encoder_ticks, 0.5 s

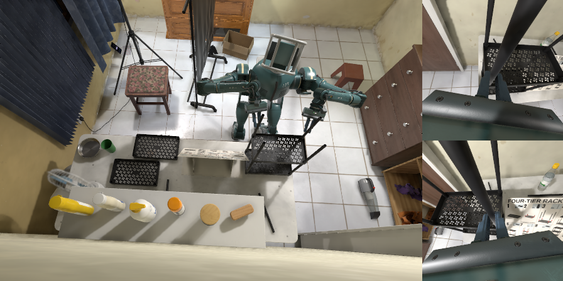R joints 124 48 -76 117 87 -87 58, 449 -139 422, 74 19 -65, 25 -97 0, 13. L joints 114 52 -71 124 80 -88 60, 447 153 379, 74 -18 -64, -23 -97 0, 13. Torso joints 271. Base. Camera 1049 -384 1582, -39 0 -92, -5 100 2
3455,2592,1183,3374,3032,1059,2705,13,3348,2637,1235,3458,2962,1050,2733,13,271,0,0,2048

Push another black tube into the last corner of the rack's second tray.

3456,2592,1184,3373,3031,1059,2704,36,3348,2638,1235,3460,2961,1051,2734,36,271,0,0,2048
